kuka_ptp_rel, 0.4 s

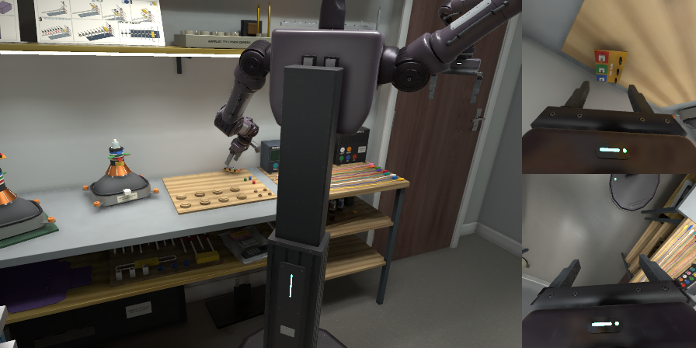R joints 28 134 -5 135 -77 47 139, 287 -362 505, 0 0 -100, 19 98 0, 110. L joints 19 32 -10 57 -10 -70 93, 529 543 77, 6 50 -86, -99 12 0, 72. Torso joints 900. Base. Camera -1006 -219 661, 87 34 -36, 38 -93 3

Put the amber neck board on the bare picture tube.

R: PTP_REL {A1 -0.20, A2 -0.01, A3 0.04, A4 -0.12, A5 0.05, A6 -0.05, A7 -0.01}
L: PTP_REL {A1 0.95, A2 -0.24, A3 -1.25, A4 -1.71, A5 0.71, A6 0.88, A7 -0.13}
